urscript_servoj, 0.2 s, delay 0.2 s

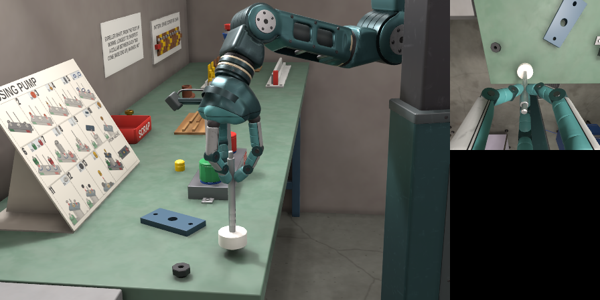R joints -107 9 97 18 -70 153, -72 383 146, 0 0 -100, 69 -72 0, 6, tips 0 -12 152, 9 5 152, -10 6 152. Torso joints 837. Base. Camera -1020 489 477, 95 -10 -29, -11 -99 -3
servoj([-1.8713, 0.1489, 1.6954, 0.3126, -1.2151, 2.6627])
rq_move(244)
set_thumb([0.000, -0.012, 0.152])
set_index([0.009, 0.005, 0.152])
set_middle([-0.010, 0.006, 0.152])
set_torso([0.837])
set_base([0.000, 0.000, 0.0000])

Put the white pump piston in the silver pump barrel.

servoj([-1.7394, 0.1406, 1.9540, 0.2707, -1.4488, 2.7620])
rq_move(255)
set_thumb([0.000, 0.003, 0.145])
set_index([-0.009, -0.005, 0.140])
set_middle([0.009, -0.005, 0.140])
set_base([0.000, 0.000, -0.0004])
